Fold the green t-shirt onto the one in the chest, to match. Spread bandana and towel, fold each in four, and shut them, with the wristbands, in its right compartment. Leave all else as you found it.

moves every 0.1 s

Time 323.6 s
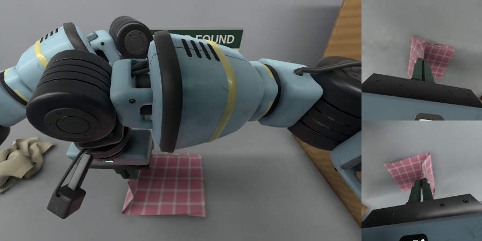C540 R476578298500598520400499505008e551532294 L478577336500600500600500495003e415542294 E500540

R518518499 L517518499e510496503
R518518499 L518518499e510501502
R518518499 L518518499
R517519499499500500500 L517518499
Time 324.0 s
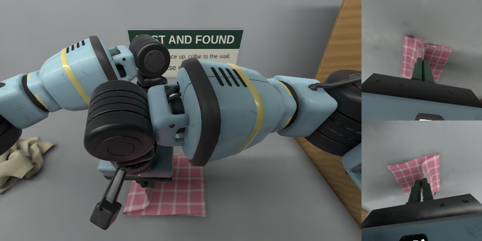C540 R484586298499598520400498505008e560537296 L486585335500600500600500495003e420542296 E500540

R517519499 L517519500
R517517499 L517518500500500499500
R518518499 L517518499500499498500
R517518499499499500500 L517518499
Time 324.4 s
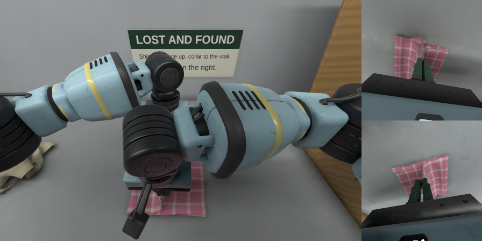C540 R491594297500598519400499505008e568542296 L493594335501600500600499495003e425547296 E500540

R517518499 L517518500500499499500
R518518499 L517518500500500499500
R517518499 L517518499500500498500
R517518499499500500500 L517518499
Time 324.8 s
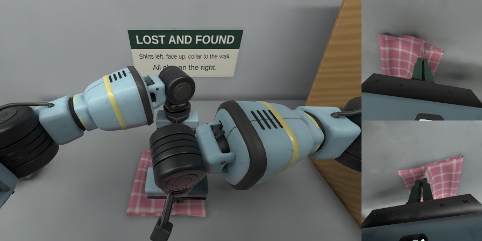C540 R499602297499598518400499504008e575547295 L501601335504600500600496496003e431552297 E500540

R517518499 L517519500501499499500
R516517499e515505497 L516517500501499499500
R510511499e509502498 L510510499e507502500
hold
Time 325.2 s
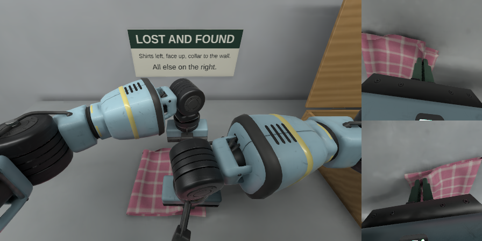C540 R505609296500598517400499504008e581549294 L507608334505600500600495497003e436555296 E500540

R500499500500499500500
hold
hold
R503503499 L503503500
